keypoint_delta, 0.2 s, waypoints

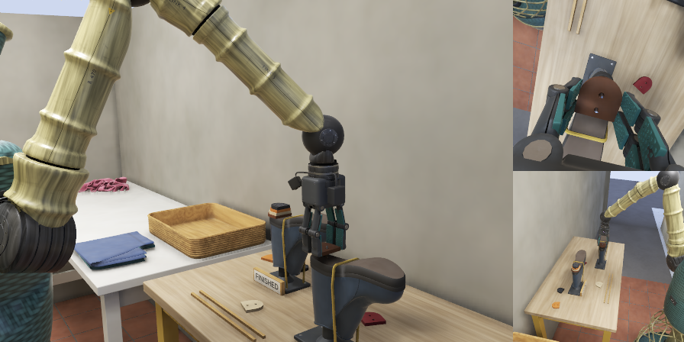R 135 333 998, 0 100 0, 82 0 57, 56. Base. Camera 566, -1 17 99, 100 3 0

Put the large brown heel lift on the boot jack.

R499510499508500506493500495 B500500500
